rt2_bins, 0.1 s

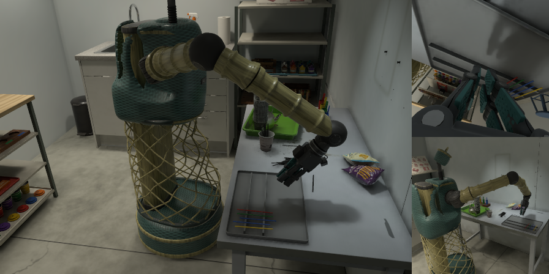R 716 -474 100, -59 -12 -80, 31 -95 -8, 11. Base. Camera 874 -1502 778, -37 82 -45, 92 39 -4

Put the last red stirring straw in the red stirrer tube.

0 127 111 124 123 136 125 230 128 128 128
